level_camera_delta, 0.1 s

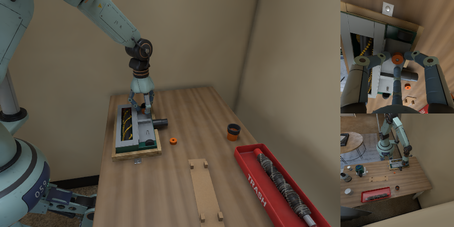R -112 454 696, 0 100 0, 100 0 -9, 36, tips 0 -26 146, 22 13 147, -23 13 146. Base. Camera 517, 0 57 82, 100 1 0

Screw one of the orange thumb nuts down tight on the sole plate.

R500500500500441501501t500499500i501500500m500500500
